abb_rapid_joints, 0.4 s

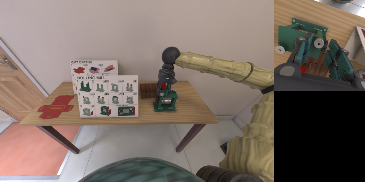R joints 109 68 89 129 105 98 -105, 543 -289 968, 0 -1 -100, 23 97 -1, 42. Torso joints 503. Camera 133 -19 1361, 74 -17 -65, -23 -97 0
MoveAbsJ [108.5,67.8,88.9,128.8,105.1,98.4,-104.9], vmax, fine, tool0;
g_MoveTo 41.9;
Set_torso [502.8];

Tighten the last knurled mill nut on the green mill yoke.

MoveAbsJ [105.6,68.2,90.0,129.5,103.3,97.9,-142.8], vmax, fine, tool0;
